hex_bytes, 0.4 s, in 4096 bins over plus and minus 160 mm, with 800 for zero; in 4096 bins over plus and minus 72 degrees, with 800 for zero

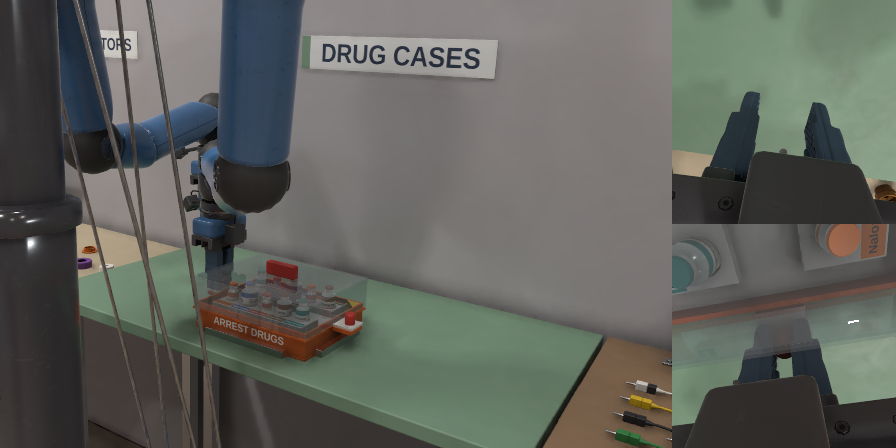R -195 395 1148, 0 100 0, -52 0 -85, 16. L -244 326 1364, 0 100 1, -53 1 -85, 38. Base. Camera 449, 1 23 97, 100 -5 0

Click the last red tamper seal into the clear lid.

7FF8017AB800800800B68800800800800800800992800800800
